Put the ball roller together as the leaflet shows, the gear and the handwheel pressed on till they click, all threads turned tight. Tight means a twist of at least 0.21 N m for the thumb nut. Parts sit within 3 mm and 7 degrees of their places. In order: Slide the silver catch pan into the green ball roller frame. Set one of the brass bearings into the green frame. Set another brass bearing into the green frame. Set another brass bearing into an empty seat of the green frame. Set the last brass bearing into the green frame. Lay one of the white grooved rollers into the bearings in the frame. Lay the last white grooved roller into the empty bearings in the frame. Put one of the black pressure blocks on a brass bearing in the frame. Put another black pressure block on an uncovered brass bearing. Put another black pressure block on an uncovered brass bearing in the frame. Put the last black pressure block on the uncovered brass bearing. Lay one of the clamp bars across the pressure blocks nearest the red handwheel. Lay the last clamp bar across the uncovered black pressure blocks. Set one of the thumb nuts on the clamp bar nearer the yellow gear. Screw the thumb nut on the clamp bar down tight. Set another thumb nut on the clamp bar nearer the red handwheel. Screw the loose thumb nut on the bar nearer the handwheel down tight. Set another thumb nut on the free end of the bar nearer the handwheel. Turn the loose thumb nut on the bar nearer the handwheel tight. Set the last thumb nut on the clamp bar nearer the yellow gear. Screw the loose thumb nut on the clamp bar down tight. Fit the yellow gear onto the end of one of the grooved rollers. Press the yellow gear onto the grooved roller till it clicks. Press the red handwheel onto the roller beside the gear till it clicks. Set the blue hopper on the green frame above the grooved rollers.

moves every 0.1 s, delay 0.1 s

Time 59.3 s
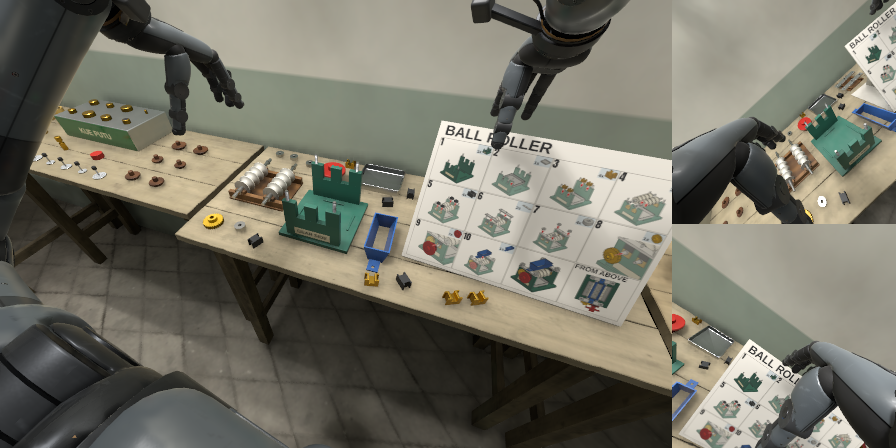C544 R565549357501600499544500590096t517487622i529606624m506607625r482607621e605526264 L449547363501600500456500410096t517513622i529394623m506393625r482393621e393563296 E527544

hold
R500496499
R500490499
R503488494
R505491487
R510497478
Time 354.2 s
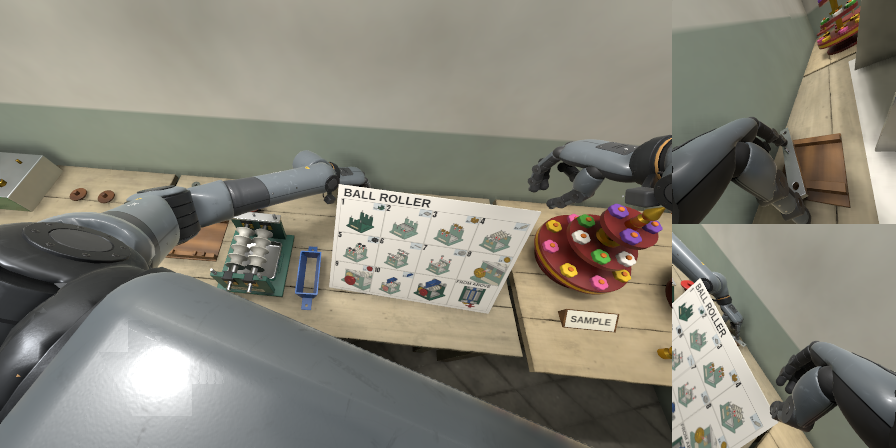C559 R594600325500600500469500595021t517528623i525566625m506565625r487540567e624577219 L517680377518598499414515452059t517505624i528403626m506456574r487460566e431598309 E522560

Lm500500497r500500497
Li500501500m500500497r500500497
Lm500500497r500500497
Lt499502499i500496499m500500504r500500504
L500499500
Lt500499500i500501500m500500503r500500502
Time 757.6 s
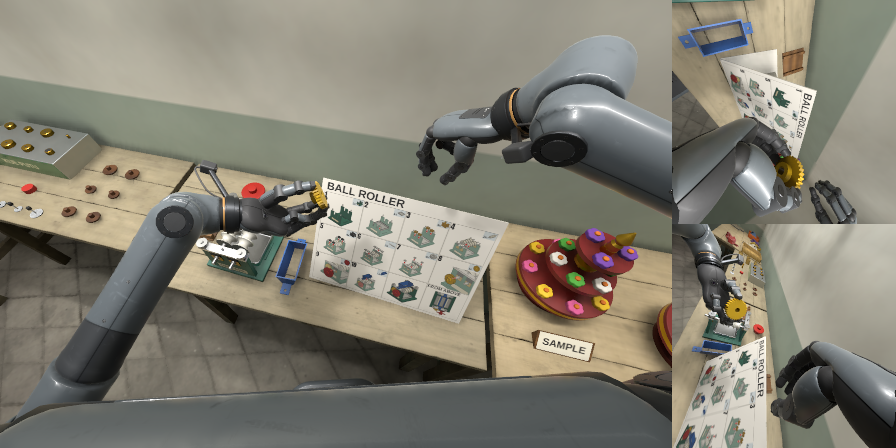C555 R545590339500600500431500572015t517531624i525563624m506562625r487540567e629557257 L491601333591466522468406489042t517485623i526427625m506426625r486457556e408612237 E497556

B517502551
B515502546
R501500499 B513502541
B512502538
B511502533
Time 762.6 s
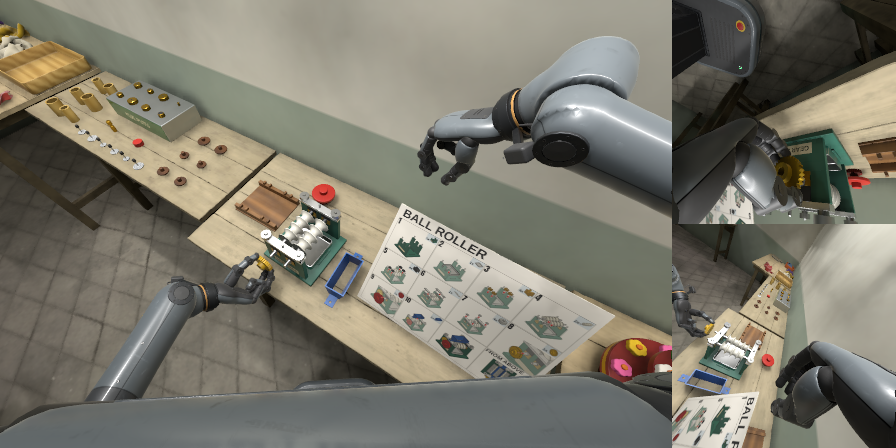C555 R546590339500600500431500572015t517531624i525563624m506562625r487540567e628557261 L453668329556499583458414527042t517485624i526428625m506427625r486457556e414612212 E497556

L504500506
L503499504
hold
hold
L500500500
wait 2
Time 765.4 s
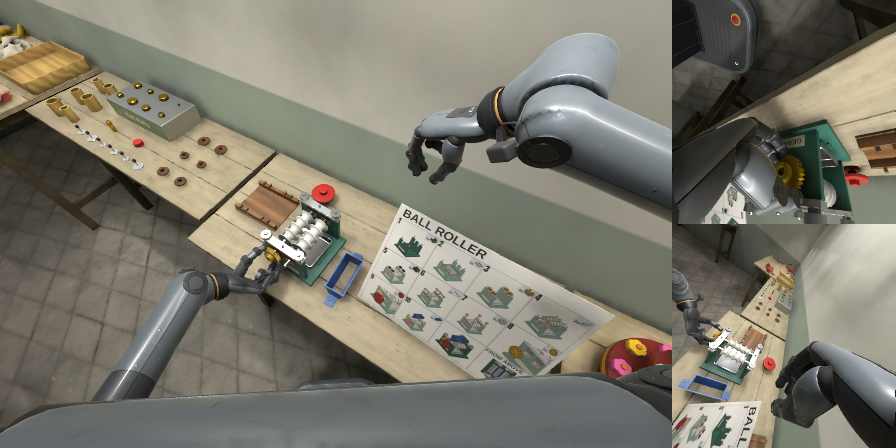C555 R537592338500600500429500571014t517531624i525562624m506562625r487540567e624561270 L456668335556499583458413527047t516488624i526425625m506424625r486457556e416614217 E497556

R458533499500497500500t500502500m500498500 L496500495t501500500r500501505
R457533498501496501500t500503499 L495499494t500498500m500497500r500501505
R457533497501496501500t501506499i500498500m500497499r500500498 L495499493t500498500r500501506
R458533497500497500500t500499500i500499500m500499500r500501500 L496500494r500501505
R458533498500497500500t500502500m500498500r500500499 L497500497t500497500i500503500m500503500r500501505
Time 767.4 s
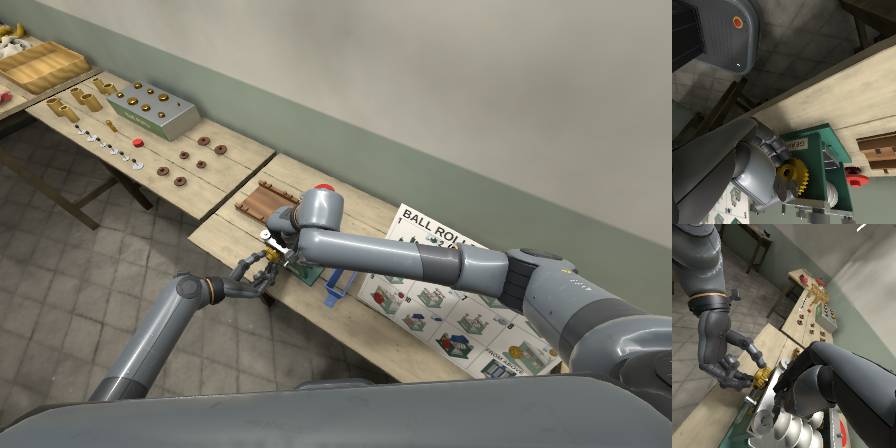C555 R470647334500600500417500556000t517541623i524553624m506550624r487541561e577601292 L454668332556499583458414527032t516477623i526429625m506429624r487460566e415613215 E497556

hold
hold
R498505498500499500500 Lt500496500i500504500m500504500
R497510497500498500500 L501499501
R497511498 Lt500496500i500504500m500504500
R499510499 Lt500497500i500505500m500504500
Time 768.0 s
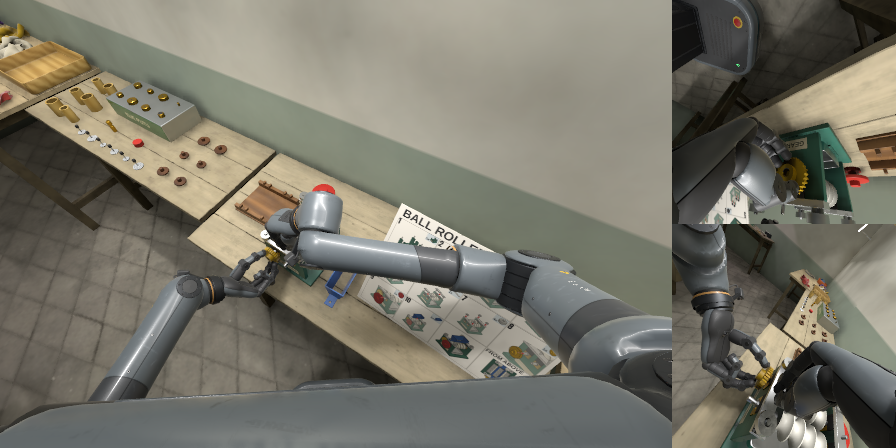C555 R469651333500600500416500554000t517541623i524553624m506550624r487541561e576602292 L455667333556499583458413527025t516474623i525432625m506432624r487460566e415613215 E497556

R500508500 Lt500497500m500504500
R500505500 Li500505500m500504500
Lt500497500i500505500m500504500
Lt500502500i500505500m500502500
Lt501498500i500501500m500501500
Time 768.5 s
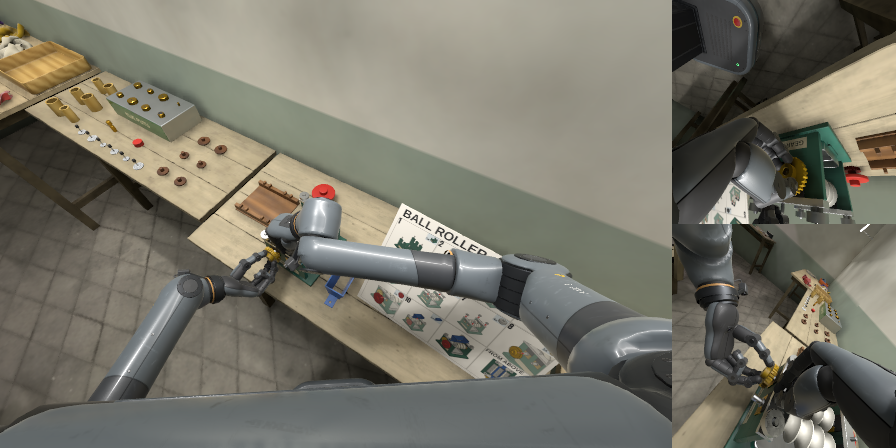C555 R469653333500600500416500554000t517541623i524553624m506550624r487541561e576602291 L455667333556499583458413527019t516472623i525438625m506437625r487460566e415613215 E497556

Lt501492498i500502499m500502499r500500498
R501501500 L500500500t501489498r500500497
R500503500 Lt501491498i500503499m500503499
R500505500 Lt500491498i500505498m500505498r500500497
R500504500 Li500506498r500500497
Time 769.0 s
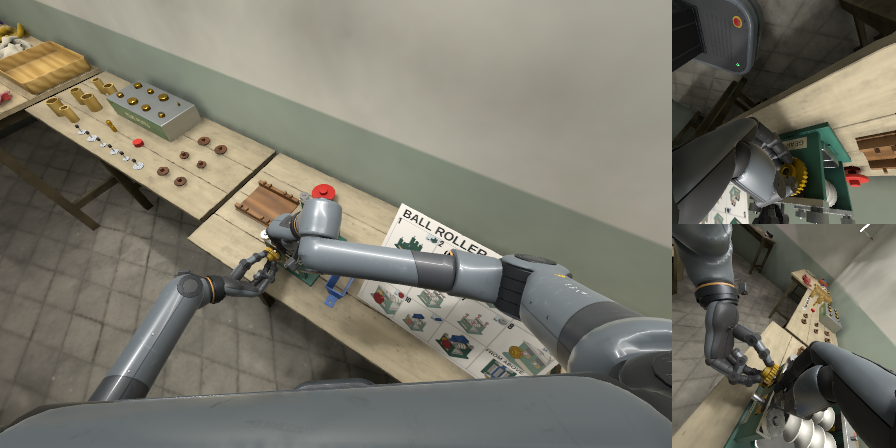C555 R469654333500600500416499554000t517541623i524553624m506550624r487541561e575603291 L455667333556499583458413527017t517471623i525438625m506437625r487460563e415613215 E497556

Rt501506499i500497499
Rt501510497i500495498m500497498r500500499 Lt501490498r500500497
Rt502513496i499494498m500496498r500501498
Rr500500497 Lm500505498r500499497
R500505500r500501497 L501500502t501489497
R500507500 L502500504r500499498
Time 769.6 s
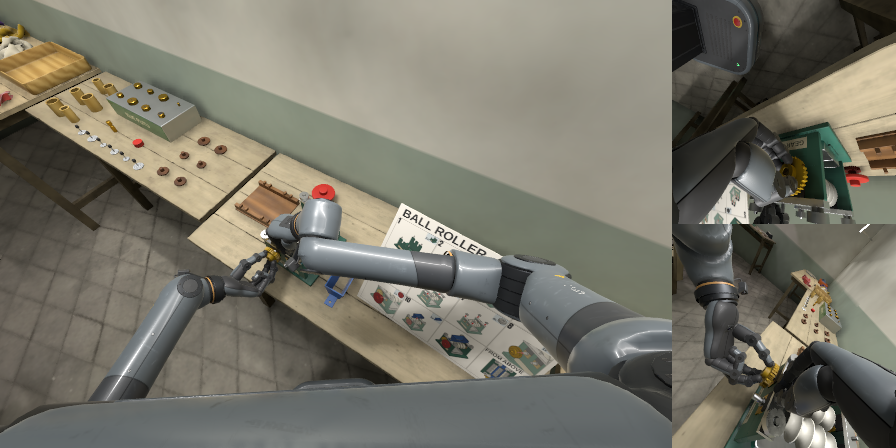C555 R469654334500600500416499554000t517543623i524552624m506549624r487542559e575603291 L454667333556499583458413527017t517471623i525438624m506437624r487459558e415613216 E497556

R500509500i499494498m500496498r500501498 L503501505m500506498r500499499
L504501506t501488497i500506499r500499499
R500510500 L505501508r500499499
L506500510
R500511500 L507500511
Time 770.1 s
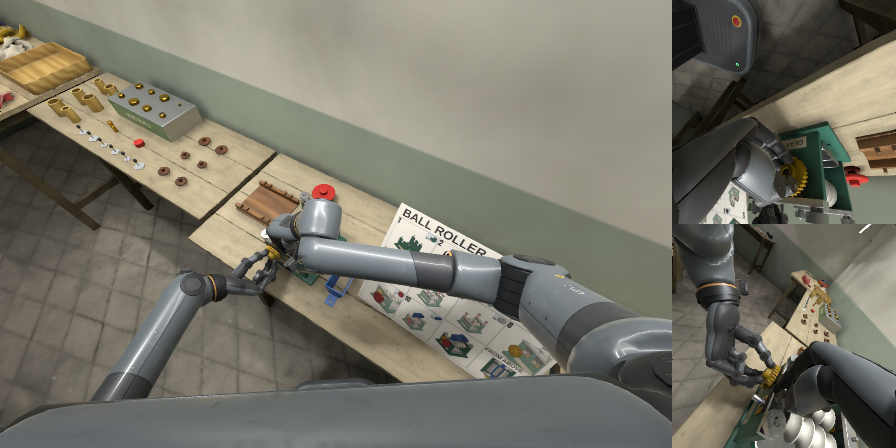C555 R469654335500600501416499554000t516542623i524552625m506549623r486543556e575603292 L455668335556499583458413527016t516471623i525439624m506438624r486457557e416614218 E497556

L508499512
R501511500 L508499513
hold
Rt502511496
hold
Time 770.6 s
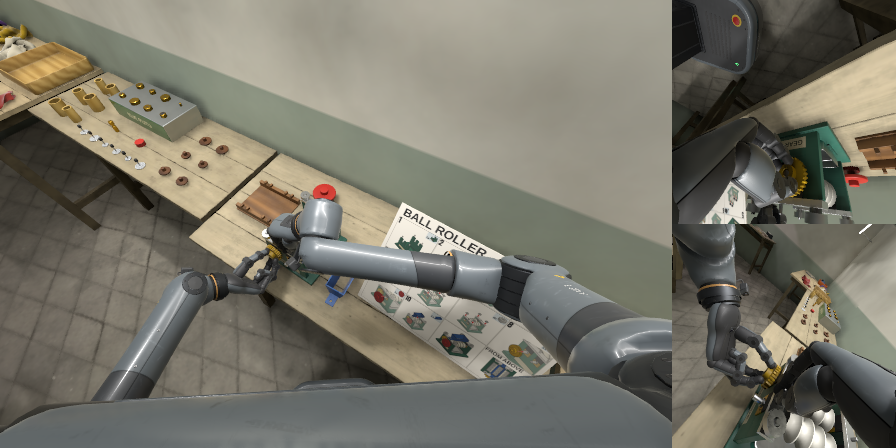C555 R469654335500600502416499554000t516543623i524552625m506549623r486543556e576603292 L456668335555499583458413527016t516472624i525440624m506439624r486457556e416614219 E497556

hold
R501512500 L506499509
L504499506
L502499503
R501512501t502512496 L500500500
L499500499
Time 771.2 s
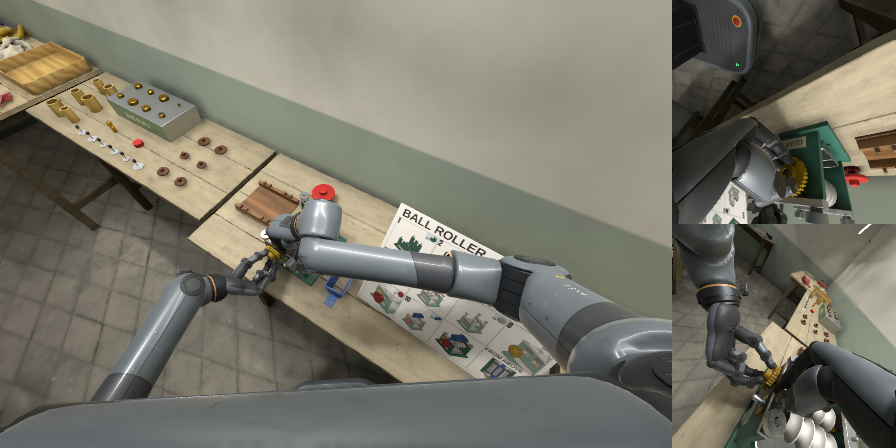C555 R469654334499600501416499554000t516543623i524552625m506549623r486543556e575603291 L455667334555499583458413527016t516471624i525439625m506438624r486457556e415614217 E497556

L498500498i500506498
R501511500t502511496 L496501497
L496501497i499507497
R500511500r500500501 L497501498500500500500m500506497
hold
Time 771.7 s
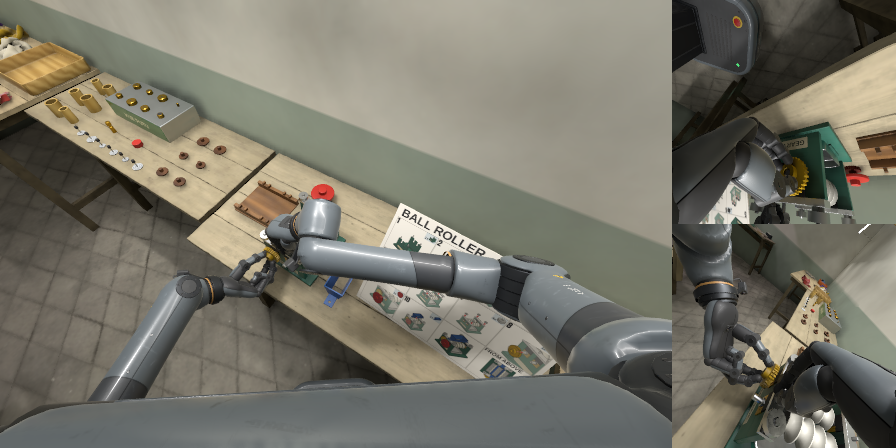C555 R468654334499600501416499554000t516543623i524552625m506549623r486543557e574603291 L453667332556499583458413527011t517468623i525441623m506440623r486457556e414613215 E497556

Li499507498m500506498
R500511500 Lt501497499i500501500m500501500
L500501502i500500501m500500501r500500501
R501511500 Lt499509503i500494502m500496502r500501504
L500501502t499503503i500500502m500501502r500503510
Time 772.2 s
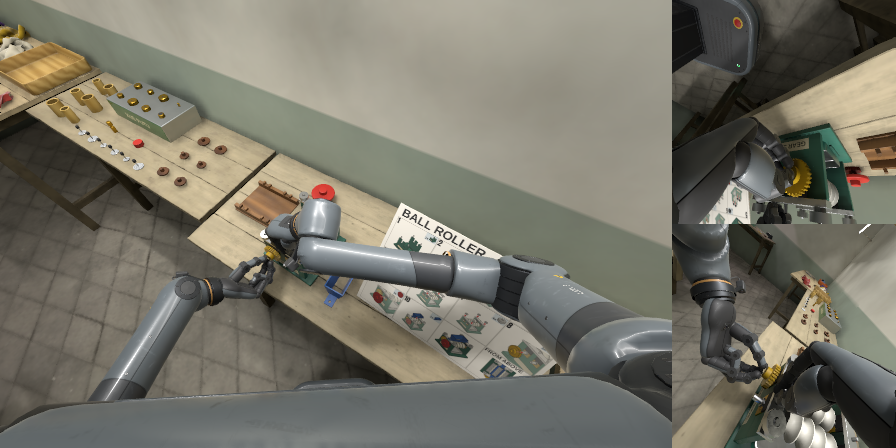C555 R468654334499600501416499554000t516543623i524552625m506549623r486543557e575603291 L454667332556499583458413527005t517464622i524443624m506442624r487458559e414613215 E497556

hold
L499501502t500496501i500504501m500504501r500501506
Lt500494500i499506500m500505500
R500510500 Li500504500m500503500
R500504500 Lt501494498i500504498m500502499
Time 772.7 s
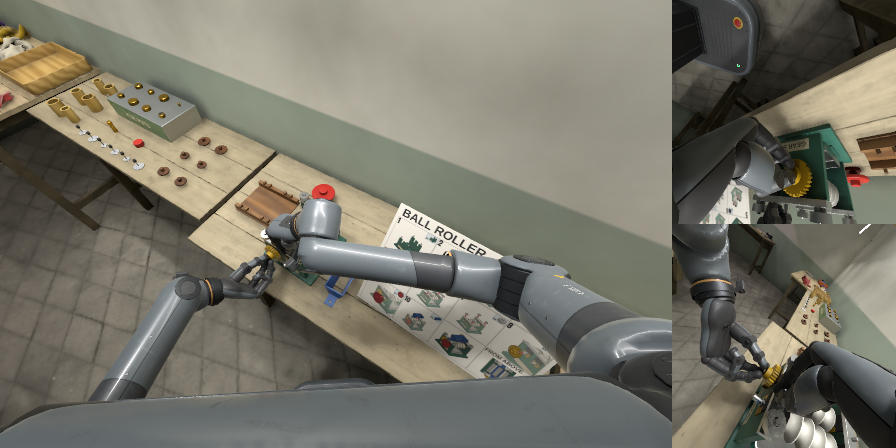C555 R469654334499600501416499554000t516543623i524552625m506549623r486543557e575603292 L454667332556499583458413527000t517462624i524445626m506447625r487460566e415613215 E497556

R500497500 Lt501490496i500506497m500502498r500500497
R500489500 Lt502487494i499508496m500504497
R500483500 Lm500503498r500500497
R500484500 Lt503487495r500500497
R500488500r500500499 Lr500500497
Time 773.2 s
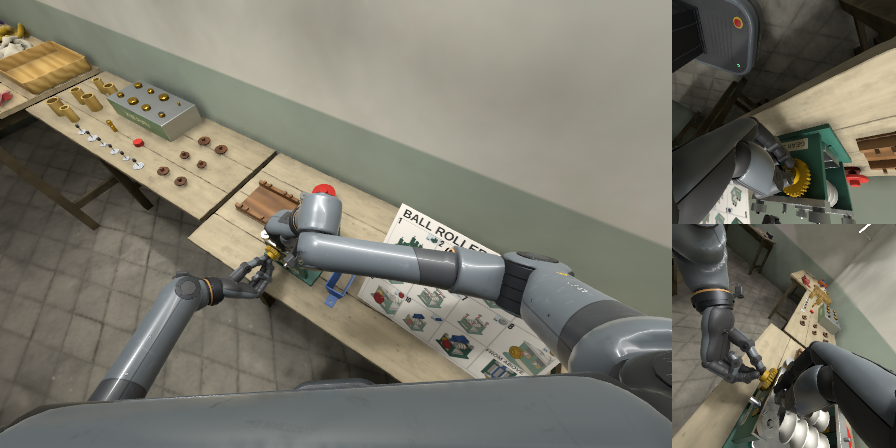C555 R469647333500600500416500554000t517543623i524552625m506549624r486543557e576601292 L454667332556499583458413527000t515462623i524444625m506450622r487460562e415613214 E497556

R500494501 Lr500500497
hold
Lr500499497
Rt501508497i500496498m500498499r500501499
Rt501503499i500498499m500501500r500500501
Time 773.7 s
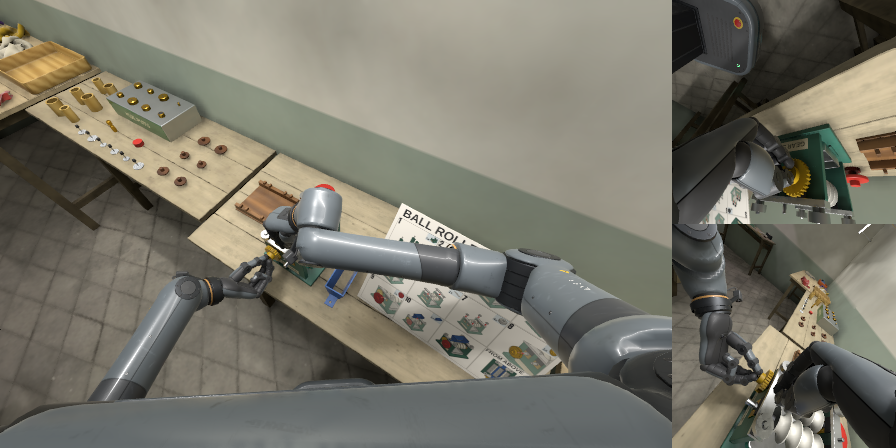C555 R469646333500600500416500554000t517543623i524553625m506550624r486543556e576601293 L454667332556499583458413527000t515462623i524444625m506450622r487459558e415613214 E497556

Rt500502499i500499499r500499502 Lr500499498
Rr500498503
R499495500m500499500r500499503 L497501496t503488496i499508497m500500499r500499500
R499484500i500498500 L492501488t503493498i500504498m500498501r500501504
R500471500r500500502 L488499482501502501500t502501500i500499499m500493502r500503507
R500460500 L487494481503505503500t501507501i501494500m500493502r500502507
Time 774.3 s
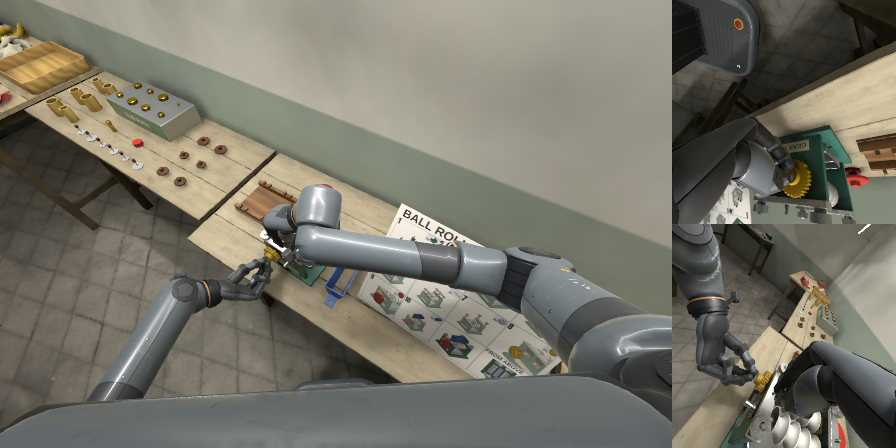C555 R469642333500600500416500554000t516542623i524553625m506550624r487542560e576599294 L452668328556499583458413527000t517458622i524447624m506448623r487459559e414611210 E497556

R502454500 L488490485505508506500t500508501i501494500m500494501r500500506
R506455500i500498499 L491488490507511508500t500505501i500496501
R514460501500501500500 L494485495508513509500t500504501i500497501m500497501
R523466502 L495485497508514509500t500502500r500500501
R532472502499501499500e525486499 L496484497508514509500t500502500i500498500m500497500
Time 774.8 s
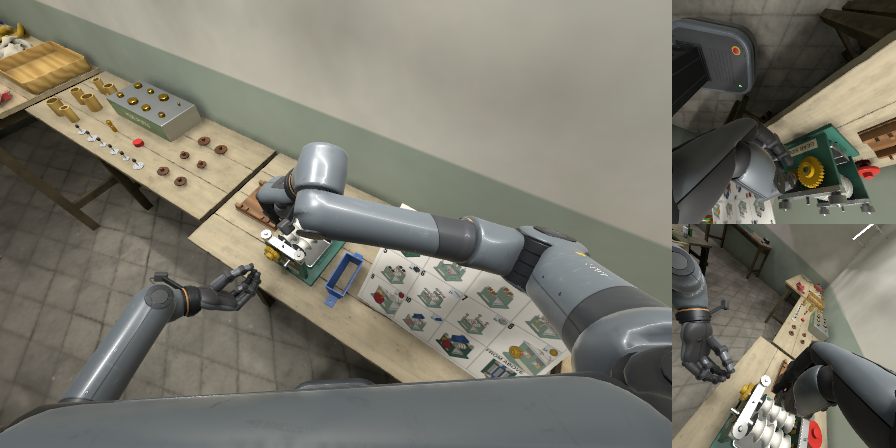C555 R474619334500600501417499555000t516542623i524553625m506550624r487542561e581592298 L447661322571499571475406523010t517467624i525440625m506440625r487459566e407606208 E497556

R541478502499502499500e532486493 L496484497509513510500
R546482502500502500500e537488486 L496484498509513510500t500502500i500498500m500498500
R548484501500502500500 L497485498508514509500
R549484502500503499500 L498484499508514509500t500502500i500498500m500498500
R549485503 L498485500508513510500
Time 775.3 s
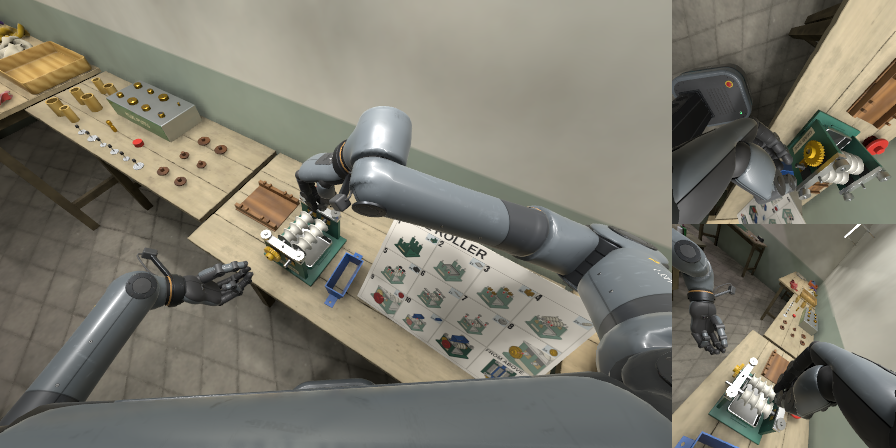C555 R500607335500600500419500559000t516542623i524553625m506550624r487542561e601585291 L445652320588505548500400510016t517469624i525437625m506437625r487460567e399601211 E497556

R548485502499502499500 L499486501508513510500t500502500i500498500m500498500
R548485502499503500500 L500486502508513510500
R549484502 L501486504508513510500t500502500i500498500m500498500
R549484502500502499500t501504499i500497499 L503487505508513510500
R548485502500502499500 L505487507508513510500t500502500i500498500m500498500
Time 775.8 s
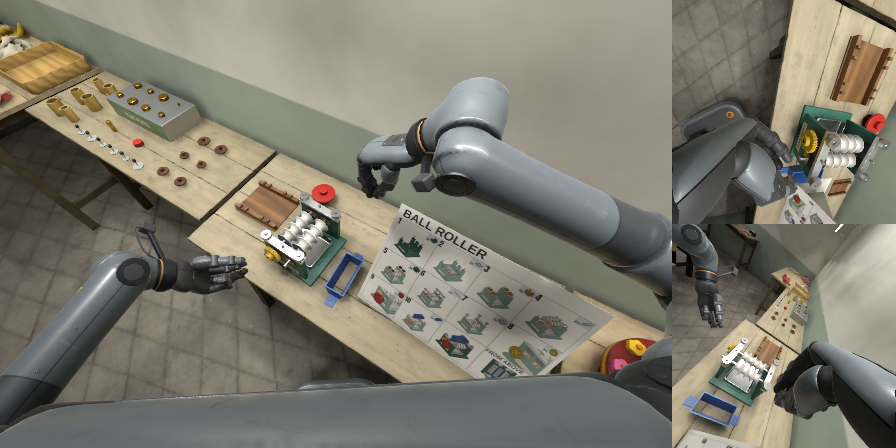C555 R524599337500600500421500562000t516542623i524553625m506550624r487542561e619574275 L446645320594516529518402494020t517471624i525435625m506435625r487460567e393596216 E497556

R548485502499502499500 L506488508508512510500
R547485502499502499500 L507488510508512510500t500502500m500498500
R544486502499502500500t500503499i500498499 L508489511508512511500i500499500m500499500
R537488502500502500500 L509489512508512511500t500502500i500499500m500499500
R527491502500502499500 L509489512508513511500i500499500
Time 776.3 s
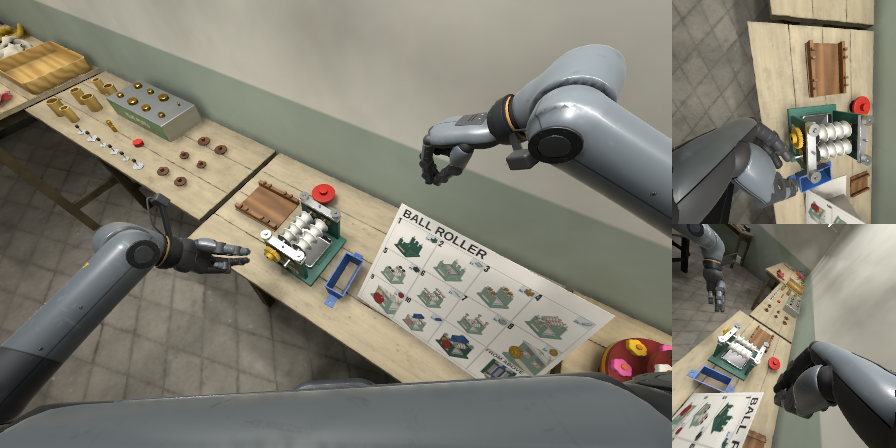C555 R549591339500600500424500565000t517542623i524553625m506550624r487542561e627566259 L450639325594533510534410473024t517473624i525433625m506432625r487460567e389594226 E497556

R516495502 L509489512508513511500t500502500i500498500m500499500
R506498501 L509490513508512511500m500499500
L510490513508511511500m500498500
L511490513508512511500t500501500
L511490513508512512500t500502500i500499500m500498500
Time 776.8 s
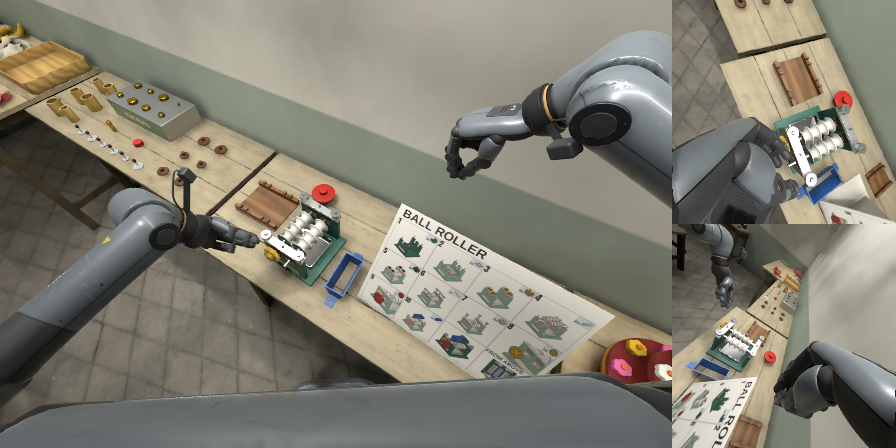C555 R555589339501600499425501566000t517542623i524553624m506550624r487542561e628565257 L455634331585552494543424451028t516475624i526431625m506431625r487460567e388593239 E497556

L511490513508511512500
L512491513508511512500i500498500
L513491513507511512500m500499500
L513491514507511512500t500502500i500498500m500499500
L513492514508511512500m500499500
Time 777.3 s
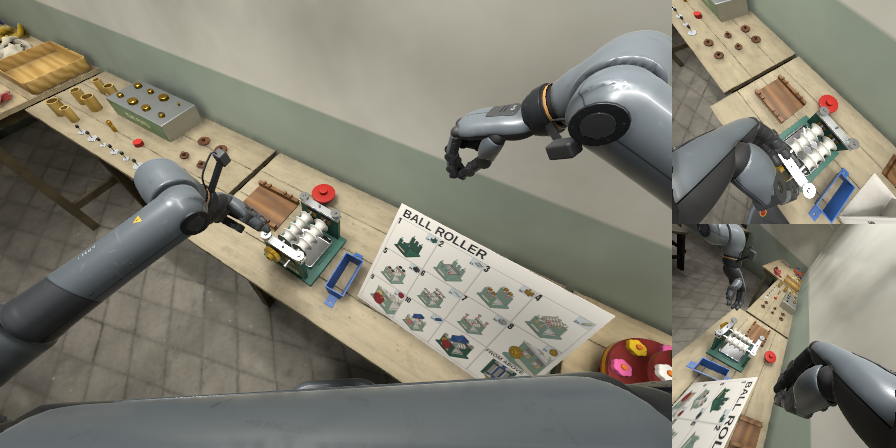C555 R555589339501600499425501566000t517542623i524553624m506550624r487542561e628565257 L461629339566573485545445430032t516477623i526429625m506429625r487460567e389591253 E497556

L513493513508511513500i500499500m500498500
L513493513507510513500i500499500
L514493514507510513500t501502500i500498500m500498500
L514494514507510513500
L515494514508510513500t500502500i500498500m500498500
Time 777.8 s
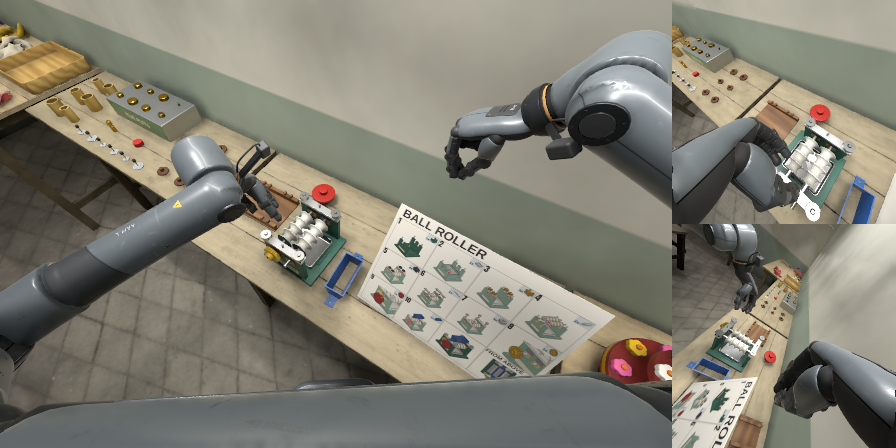C555 R555589339501600499425501566000t517542623i524553624m506550624r487542561e627565257 L467627346545588485542464416036t517479623i526427625m506427625r487460567e394589268 E497556

L515494514508509514500m500499500
L515494514507509514500t500502500i500499500m500498500
L514494514507510513500m500499500
L514495514508510513500t500502500i500498500m500498500
L515495514508509514500
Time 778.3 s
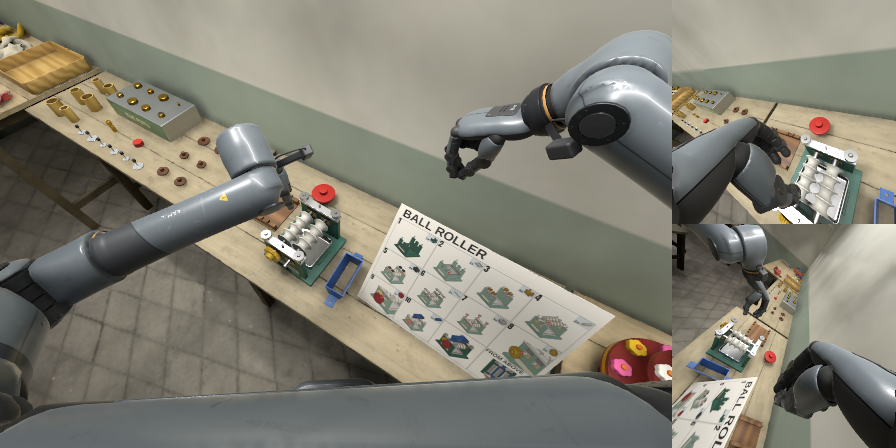C555 R555589339501600499425501566000t517542623i524553624m506550624r487542561e627565257 L475624355515599493530489405041t517482623i526425625m506424625r487460567e402587281 E497556

L513495512507508512500t500502500
L510496509505507509500t500501500
L506498505503504505500
hold
hold
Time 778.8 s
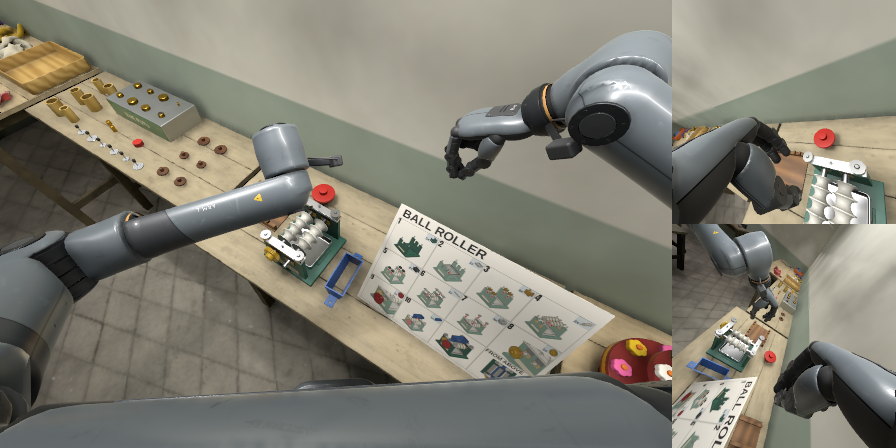C555 R555589339501600499425501566000t517542623i524553624m506550624r487542561e627565257 L479622359500600500521500402043t517483623i526423625m506423625r487460567e407585287 E497556

L499500500500500500500
hold
B500500502
B500500509
B500500520
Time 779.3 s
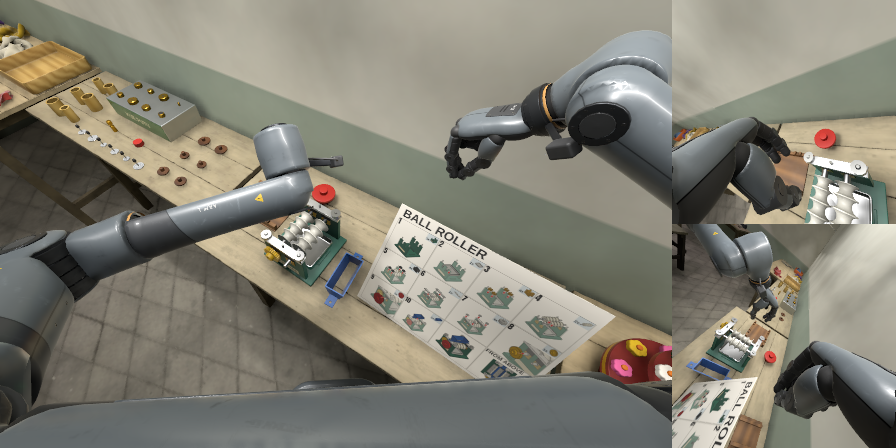C555 R555589339501600499425501566000t517542623i524553624m506550624r487542561e627565257 L479622360500600500521500402043t517483623i526423625m506423625r487460567e407585287 E497556

R498499500 L498500499 B500500531
B500500541
B500500549
B500500556
R499500500 L499500500 B500500562
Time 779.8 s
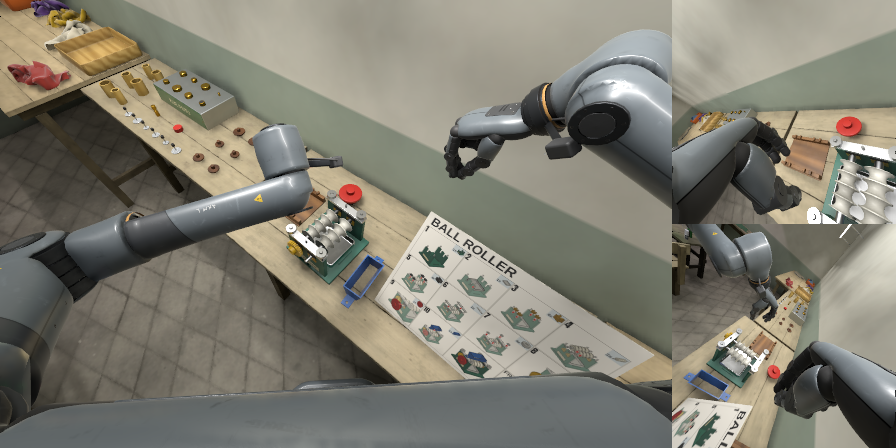C555 R555589339501600499425501566000t517542623i524553624m506550624r487542561e628565254 L479622359500600500521500402043t517483623i526423625m506423625r487460567e408585289 E497556

B500500568
B500500573
R499500500 B500500577
B500500580
L499500499 B500500581
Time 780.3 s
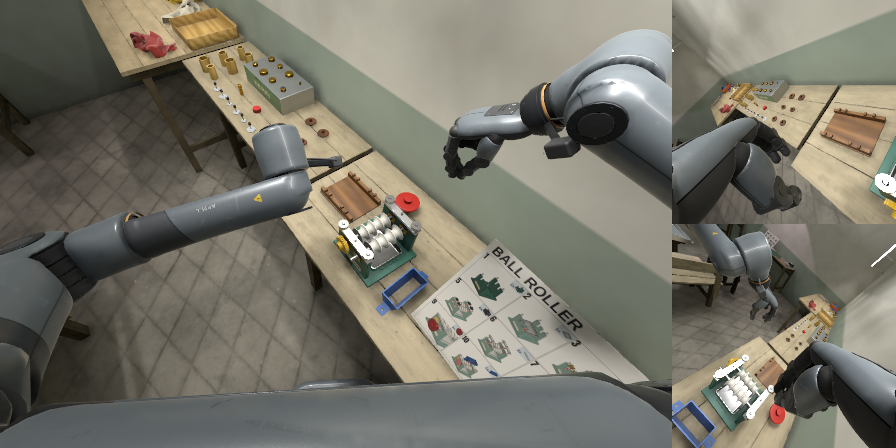C555 R555589339501600499425501566000t517542623i524553624m506550624r487542561e627565257 L478622359500600500521500402043t517483623i526423625m506423625r487460567e406585286 E497556

B500500580
B500500578
B500500575
B500500572
B500500566
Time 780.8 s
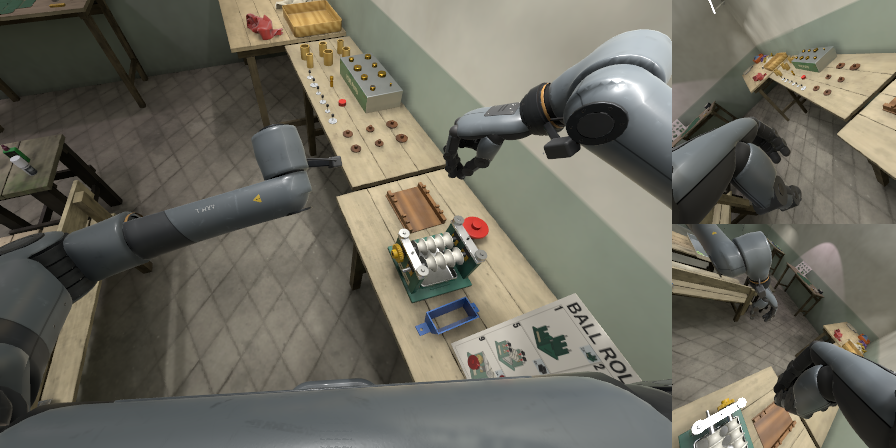C555 R555589339501600499425501566000t517542623i524553624m506550624r487542561e628565254 L478623359500600500521500402043t517483623i526423625m506423625r487460567e408585289 E497556

B500500559
L501500500 B500500551
R501500499 B500500543
B500500534
L501499500 B500500525
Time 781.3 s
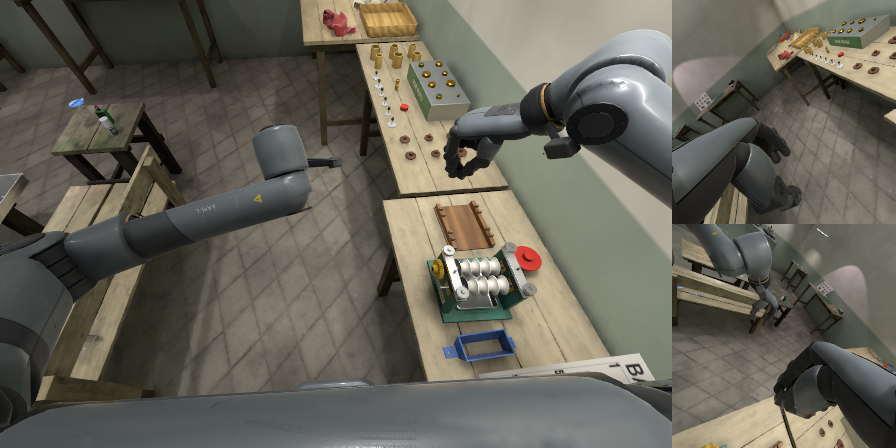C555 R555589339501600499425501566000t517542623i524553624m506550624r487542561e628565257 L479623359500600500521500402043t517483623i526423625m506423625r487460567e407585286 E497556

R501500500 B500500515
R502500499 L502500500 B501500506
B508500500
B520500499
B533500499
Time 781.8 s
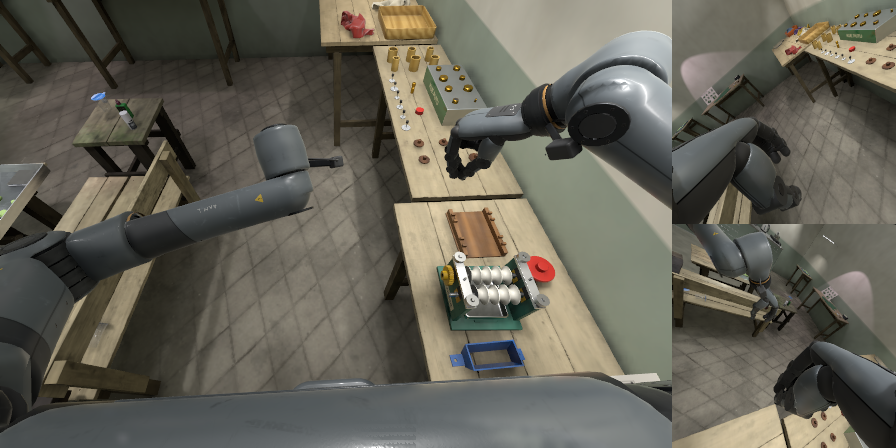C555 R555589340501600500425501566000t517542623i524553624m506550624r487542561e627565259 L479622360500600501521501402043t517483623i526423625m506423625r487460567e406585289 E497556

L499503506 B544500499
B553500500
B557500500
R500500501 B558500500
B556500500
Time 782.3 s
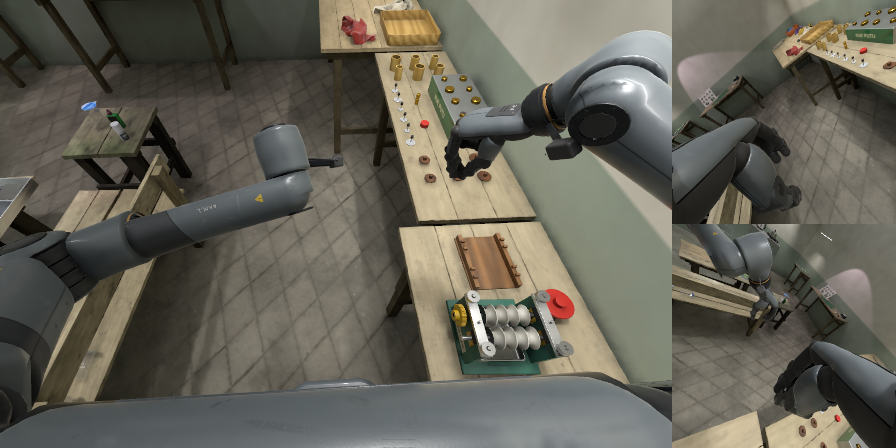C555 R555589339501600499425501566000t517542623i524553624m506550624r487542561e628565254 L479623359500600500521500402043t517483623i526423625m506423625r487460567e407585283 E497556

B551500500
B542500500
B531500500
B518500500
B506500499
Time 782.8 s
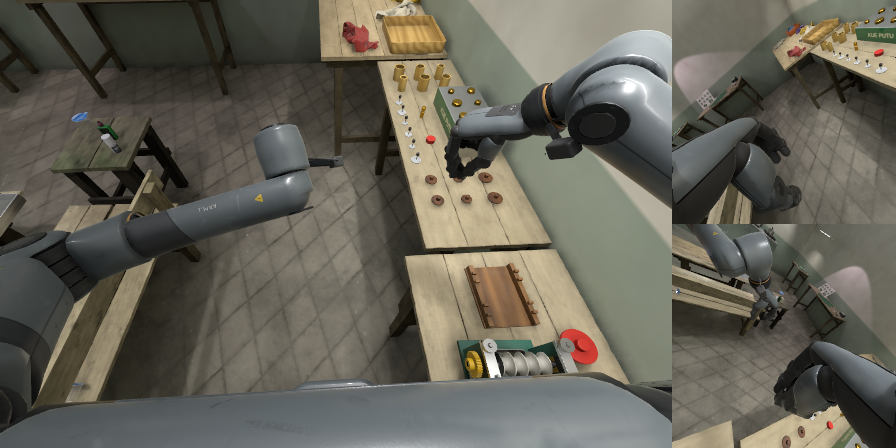C556 R555590339501600499425502566000t517542623i524553624m506550624r487542561e628565255 L479623359500600499521499402043t517483623i526423625m506423625r487460567e407584285 E497556

B499500494
B498500486
B500500476
B500500467
R502502503 L502502503 B500500459
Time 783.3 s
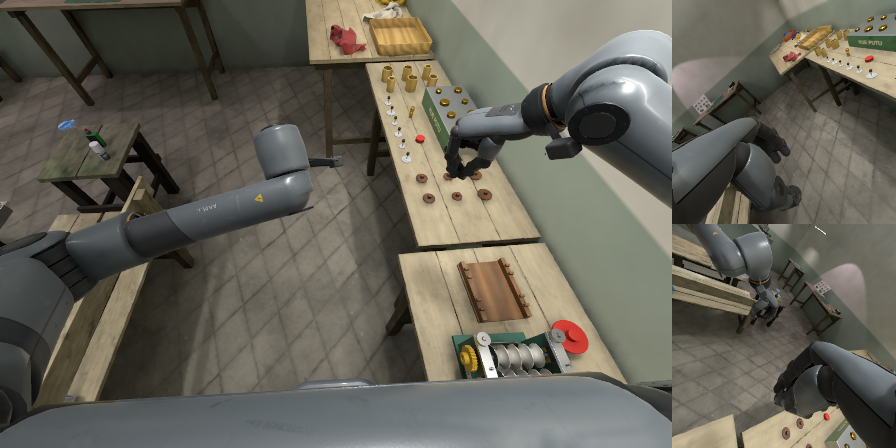C555 R555589339501600499425501566000t517542623i524553624m506550624r487542561e628565257 L479622360500600500521500402043t517483623i526423625m506423625r487460567e407585287 E497556

B500500453
B501500446
L501498498 B500500441
B500500435
B500500430
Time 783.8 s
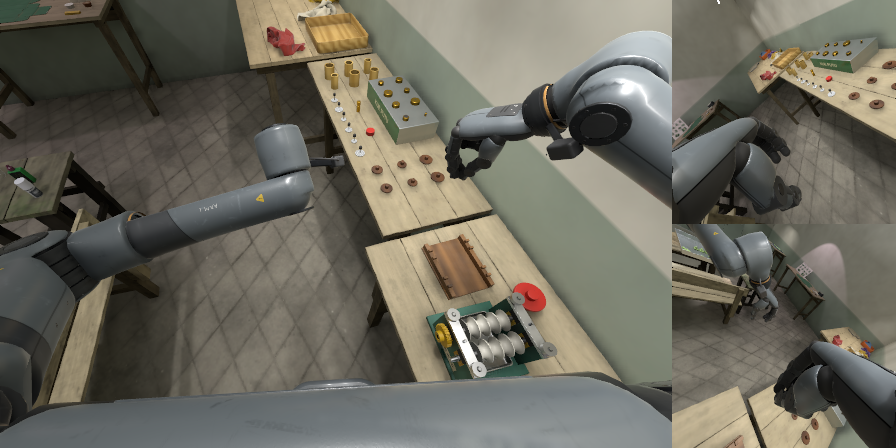C555 R555589339501600499425501566000t517542623i524553624m506550624r487542561e627565260 L479622360500600500521500402043t517483623i526423625m506423625r487460567e405585284 E497556

R501500500 L500500501500501500500 B500500425
L501500500 B500500422
B500500419
B500500418
B500500417
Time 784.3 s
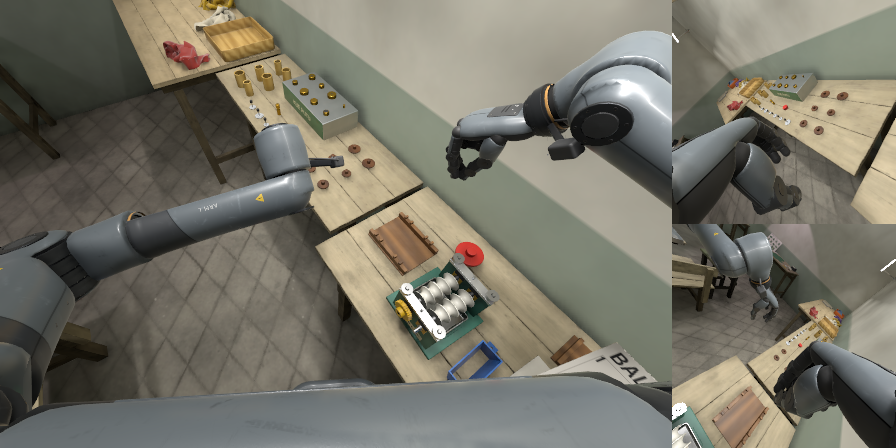C555 R556589339501600499425501566000t517542623i524553624m506550624r487542561e626565260 L479622360500600500520500402043t517483623i526423625m506423625r487460567e405585284 E497556

B500500418
B500500419
B500500421
B500500424
B500500427
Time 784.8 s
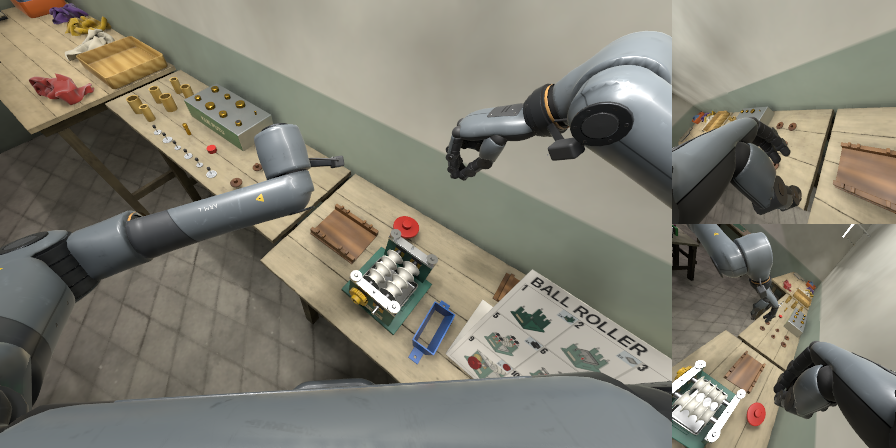C555 R556589339501600499425501566000t517542623i524553624m506550624r487542561e627565257 L479622360500600500520500402043t517483623i526423625m506423625r487460567e407585287 E497556

B500500433
B500500438
B500500445
B500500451
R499500500 B500500459
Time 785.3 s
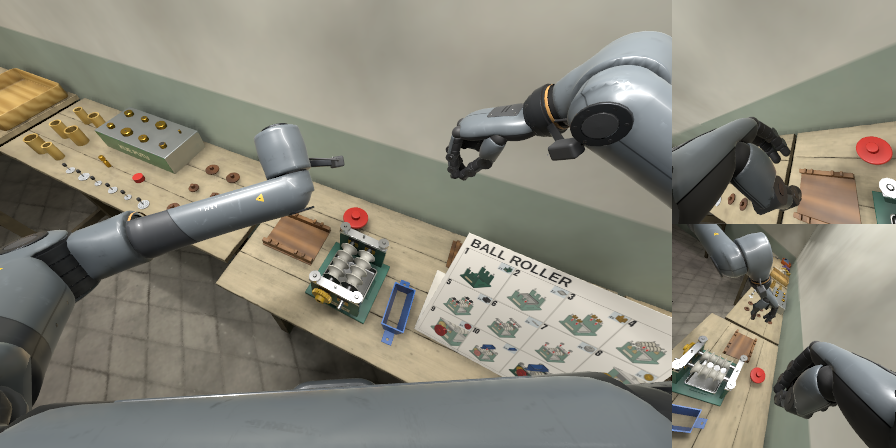C555 R556589339501600499425501566000t517542623i524553624m506550624r487542561e627565257 L479622360500600500520500402043t517483623i526423625m506423625r487460567e407585287 E497556

L499500499 B500500466
R498499501 L498500500 B500500474
L498500500500499500500 B500500482
L498500500 B500500491
R499500500
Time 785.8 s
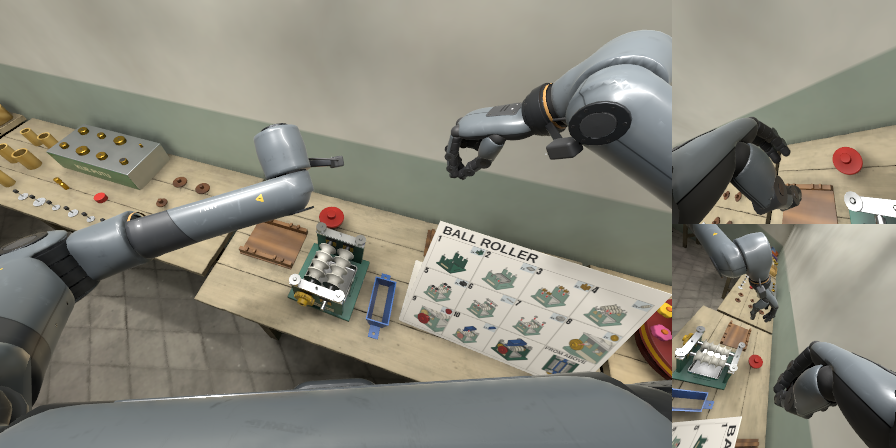C555 R555589339501600499425501566000t517542623i524553624m506550624r487542561e627565257 L479622360500600500521500402043t517483623i526423625m506423625r487460567e407585287 E497556

hold
hold
hold
hold
L505508505500499500500
L510517510500498500500
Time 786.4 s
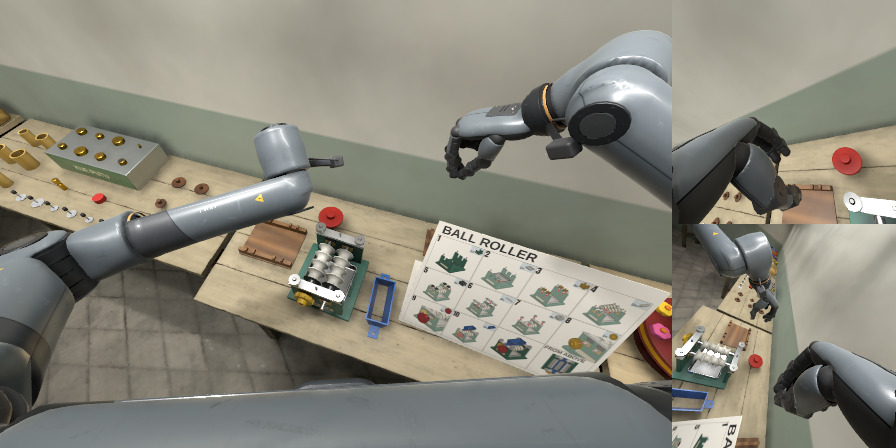C555 R555589339501600499425501566000t517542623i524553624m506550624r487542561e628565257 L480624360500600500521500402043t517483623i526423625m506423625r487460567e408585287 E497556

L516525516500498500500
L520532520500497500500
L523536522500496500500
L523538522501496500500
L521537521501496500500e533506509
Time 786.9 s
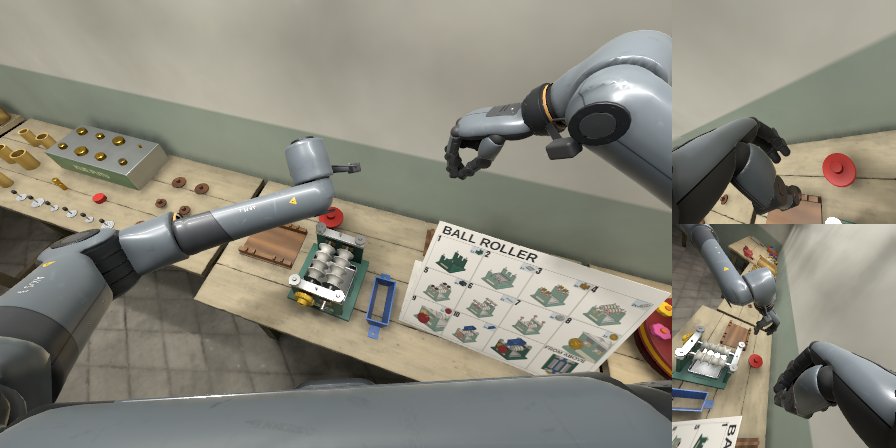C555 R555589339501600499425501566000t517542623i524553624m506550624r487542561e627565257 L489639370500600499527499404043t517483623i526423625m506423625r487460567e424591293 E497556

L519537518501497500500e532504507
L514536514501498499500
L509534510
L505533505501499500500
L503530503
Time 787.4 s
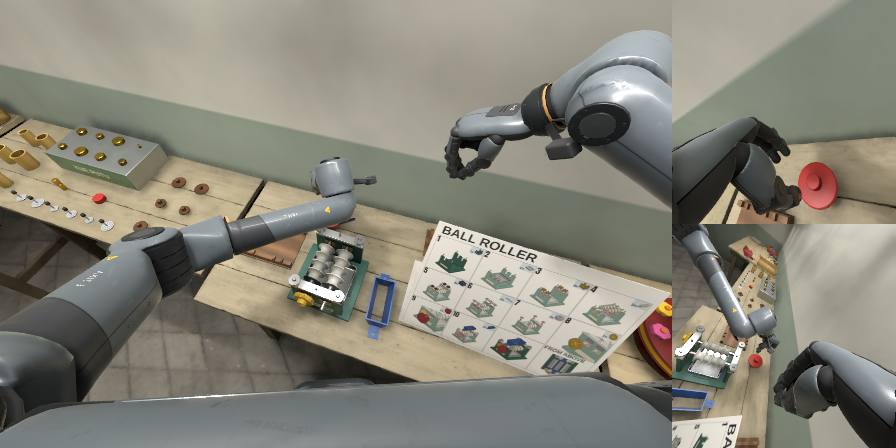C555 R555589339501600499425501566000t517542623i524553624m506550624r487542561e627565257 L497661378500600500531500405043t517483623i526423625m506423625r487460567e438594294 E497556

L501525501
L500518500
L499510500
L500503500
hold
